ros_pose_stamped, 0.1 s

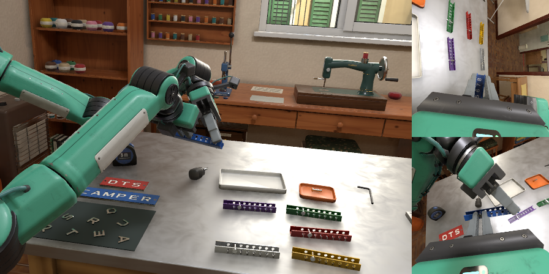R 689 51 186, 29 71 -64, 91 -42 -5, 9. L 765 38 173, 30 -71 -64, -30 -71 64, 20. Camera 700 -801 469, 4 94 -33, 100 -3 5
right_pose: {position: {x: 0.6890, y: 0.0505, z: 0.1859}, orientation: {x: -0.769, y: -0.479, z: -0.342, w: 0.247}}
right_gripper: {position: 0.0089}
left_pose: {position: {x: 0.7645, y: 0.0384, z: 0.1729}, orientation: {x: 0.902, y: -0.082, z: 0.199, w: 0.374}}
left_gripper: {position: 0.0199}

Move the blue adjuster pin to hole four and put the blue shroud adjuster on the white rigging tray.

right_pose: {position: {x: 0.6885, y: 0.0502, z: 0.1863}, orientation: {x: -0.769, y: -0.480, z: -0.342, w: 0.247}}
right_gripper: {position: 0.0049}
left_pose: {position: {x: 0.7650, y: 0.0379, z: 0.1731}, orientation: {x: 0.902, y: -0.080, z: 0.199, w: 0.374}}
left_gripper: {position: 0.0000}
